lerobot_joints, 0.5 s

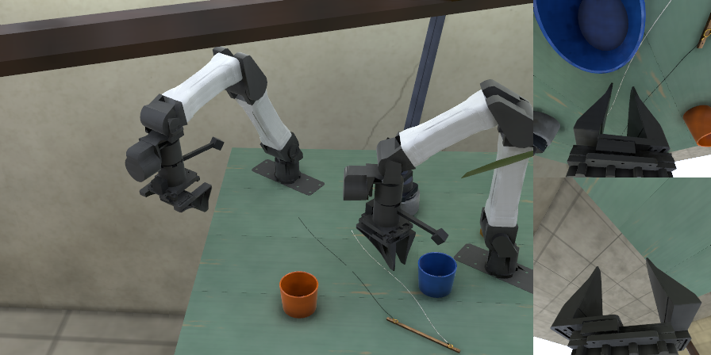R joints 1 28 71 84 90 -2, 398 -296 121, -5 1 -100, -5 100 1, 75. L joints 53 -2 125 56 90 -48, 222 138 44, 2 -2 -100, 98 -20 3, 30. Camera 1321 774 1126, -61 -56 -56, -65 76 -5
{"right_j1.pos": 0.8, "right_j2.pos": 27.6, "right_j3.pos": 70.7, "right_j4.pos": 84.4, "right_j5.pos": 89.7, "right_j6.pos": -2.2, "right_grip.pos": 100, "left_j1.pos": 53.5, "left_j2.pos": -2.4, "left_j3.pos": 124.6, "left_j4.pos": 55.9, "left_j5.pos": 90.3, "left_j6.pos": -48.1, "left_grip.pos": 40}

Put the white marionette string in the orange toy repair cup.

{"right_j1.pos": 0.8, "right_j2.pos": 27.6, "right_j3.pos": 70.7, "right_j4.pos": 84.4, "right_j5.pos": 89.7, "right_j6.pos": -2.2, "right_grip.pos": 100, "left_j1.pos": 53.4, "left_j2.pos": -1.9, "left_j3.pos": 126.4, "left_j4.pos": 53.6, "left_j5.pos": 90.3, "left_j6.pos": -48.2, "left_grip.pos": 27}
